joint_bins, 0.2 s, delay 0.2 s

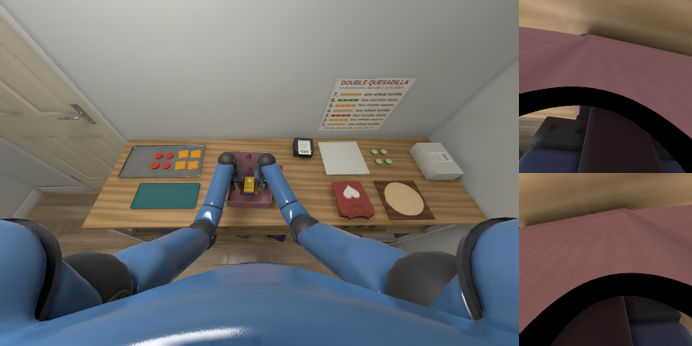R joints -22 23 69 4 -90 24, 542 -16 94, 0 7 -100, -4 -100 -7, 24. L joints -10 19 75 4 -94 8, 548 123 94, 0 -6 -100, -4 -100 6, 24. Torso joints 797. Base. Head 0 57. Camera 101 0 909, 54 0 -84, 0 -100 0

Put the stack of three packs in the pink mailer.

128 132 106 128 147 127 72 128 131 108 128 145 126 72 128 128 128 128 128 128
